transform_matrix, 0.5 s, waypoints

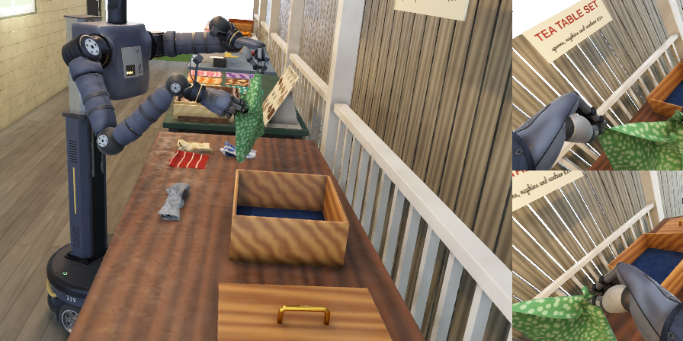R 642 -129 301, 40 83 -39, 90 -43 0, 0, tips 14 39 126, 23 50 126, 5 50 126, -10 43 56, -22 42 51. L 637 27 402, 43 -3 -90, -90 -5 -43, 0, tips 13 -41 125, 24 -47 125, 4 -49 126, -10 -43 56, -22 -42 51. Base. Camera 1338 -1705 686, -35 88 -33, 92 39 8
right matrix: 0.173 0.901 0.397 0.642 0.352 -0.433 0.830 -0.129 0.920 -0.004 -0.392 0.301; gripper: 0.000; thumb: 0.014 0.039 0.126; index: 0.023 0.050 0.126; middle: 0.005 0.050 0.126; ring: -0.010 0.043 0.056; little: -0.022 0.042 0.051
left matrix: 0.034 -0.902 0.430 0.637 -0.998 -0.051 -0.028 0.027 0.047 -0.429 -0.902 0.402; gripper: 0.000; thumb: 0.013 -0.041 0.125; index: 0.024 -0.047 0.125; middle: 0.004 -0.049 0.126; ring: -0.010 -0.043 0.056; little: -0.022 -0.042 0.051
base: 0.000 0.000 0.000

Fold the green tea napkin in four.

right matrix: 0.171 0.893 0.416 0.631 0.341 -0.450 0.825 -0.093 0.924 0.001 -0.382 0.277; thumb: 0.017 0.062 0.117; index: 0.021 0.041 0.122; middle: 0.005 0.039 0.121; ring: -0.011 0.043 0.056
left matrix: 0.108 -0.878 0.466 0.627 -0.988 -0.042 0.151 0.029 -0.113 -0.477 -0.872 0.427; thumb: 0.017 -0.061 0.117; index: 0.021 -0.038 0.121; middle: 0.005 -0.039 0.121; ring: -0.011 -0.043 0.056
